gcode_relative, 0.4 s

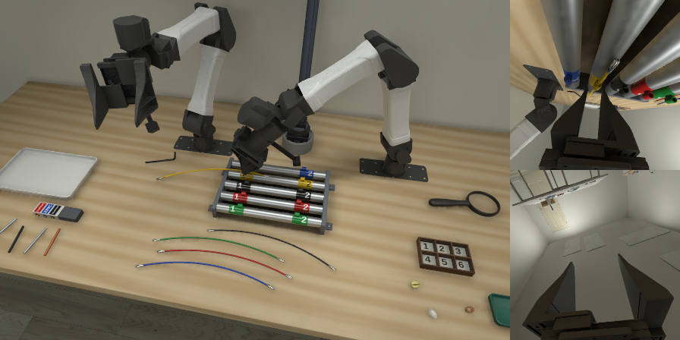R 411 -321 361, 98 19 9, -19 98 6, 75. L 198 -125 61, 2 -64 -77, 100 3 0, 24. Camera 883 51 775, -68 -15 -71, -20 98 -1

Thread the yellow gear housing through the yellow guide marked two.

T2 G91 G1 X-0.1 Y25.5 Z-1.1 A3.8 B0.1 C-1.4 S24.0
